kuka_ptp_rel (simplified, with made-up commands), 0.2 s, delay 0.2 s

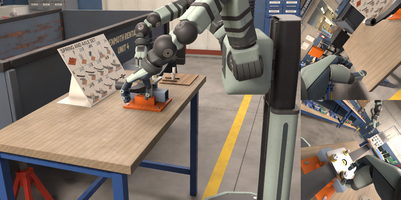R joints 138 37 36 100 16 -47 -95, 478 -140 949, 0 3 -100, 1 100 3, 16, tips 12 19 104, 13 60 106, 6 36 62, -8 34 55. L joints 168 10 -44 116 -36 -22 -37, 433 379 998, 0 0 -100, -97 25 0, 40, tips 37 -22 103, 17 -75 105, 6 -75 107, -11 -74 102. Torso joints 634. Base. Camera 278 1467 1388, 10 -94 -34, -99 -10 -3

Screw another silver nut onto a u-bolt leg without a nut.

R: PTP_REL {A1 -2.12, A2 -7.88, A3 -4.50, A4 -7.01, A5 -6.06, A6 -11.64, A7 -11.28}
L: PTP_REL {A1 0.17, A2 -0.15, A3 -0.05, A4 0.21, A5 0.00, A6 0.02, A7 -0.03}
L: GRIP(39.9)
